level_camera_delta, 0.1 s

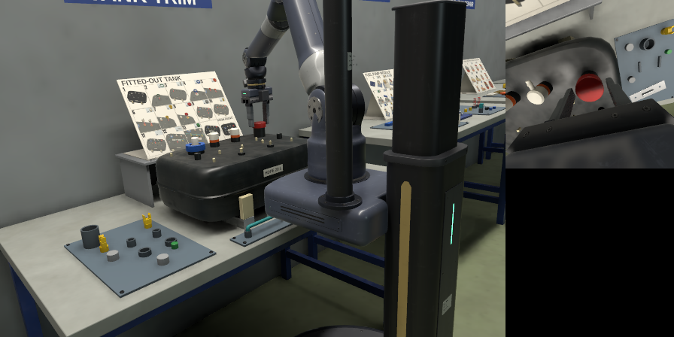R 7 211 1403, 0 100 0, 74 0 67, 62. Base. Camera 447, -2 26 96, 100 7 0

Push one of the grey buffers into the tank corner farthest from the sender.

R500486501 B500500500
